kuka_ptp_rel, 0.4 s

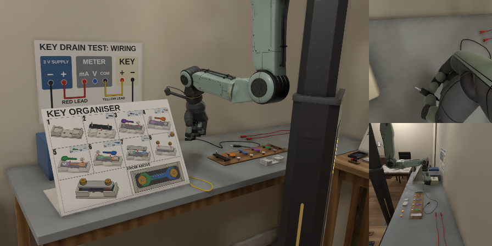R joints 21 -13 109 -16 -92 62, 355 -133 875, -9 36 -93, 6 -93 -36, 0, tips 22 43 129, 24 67 132, 8 53 81, -13 50 71. Torso joints 828. Base. Camera -212 1064 1265, 43 -87 -23, -89 -45 3

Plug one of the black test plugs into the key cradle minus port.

PTP_REL {A1 -8.64, A2 0.56, A3 -1.24, A4 0.98, A5 -4.72, A6 23.12}
GRIP(0.2)
SET_thumb({thumb_x 1.0, thumb_y 2.3, thumb_z -1.2})
SET_index({index_x 1.1, index_y -2.1, index_z -2.0})
SET_middle({middle_x 0.1, middle_y 0.0, middle_z -2.9})
